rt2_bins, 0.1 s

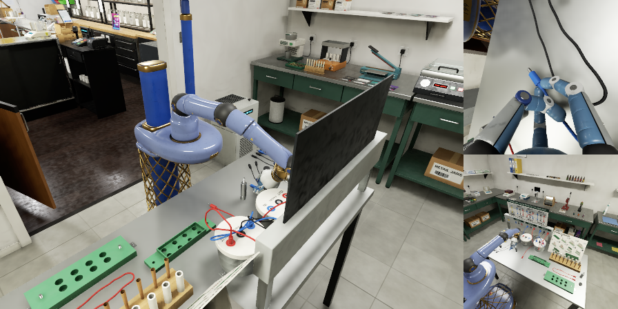R 518 9 15, -65 3 -76, 76 -2 -65, 15, tips 0 28 101, 9 3 144, -9 2 144. Base. Camera 1103 -832 794, -56 65 -51, 75 66 2

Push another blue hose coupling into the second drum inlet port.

0 128 128 136 128 128 128 255 128 128 128 128 128 128 128 128 128 128 128 128
